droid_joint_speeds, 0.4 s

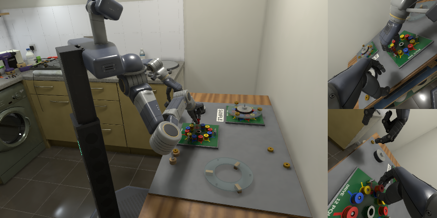R joints 89 64 -108 126 42 -48 1, 416 -215 79, 27 -13 -95, 74 66 12, 18, tips 15 29 124, 24 62 125, 7 62 125, -10 43 57, -22 41 52. L joints 24 72 -85 114 52 -72 40, 387 -46 136, 0 0 -100, -65 76 0, 44, tips 15 -17 125, 24 -76 126, 6 -77 126, -10 -40 66, -21 -39 59. Torso joints 614. Base. Camera -249 -1078 707, 42 78 -45, 86 -50 -6

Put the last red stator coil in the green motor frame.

[-0.01, -0.01, -0.02, 0.01, -0.03, 0.00, 0.00, 0.97, 0.000, 0.008, -0.001, 0.000, 0.000, 0.000, 0.000, 0.000, 0.000, 0.001, -0.003, 0.004, 0.000, 0.000, 0.003, 0.00, 0.00, 0.00, 0.00, 0.00, 0.00, 0.00, 0.54, 0.000, 0.000, 0.000, 0.000, 0.000, 0.000, 0.000, 0.000, 0.000, 0.000, 0.000, 0.000, 0.000, 0.000, 0.000, 0.000, 0.000, 0.000, 0.000]
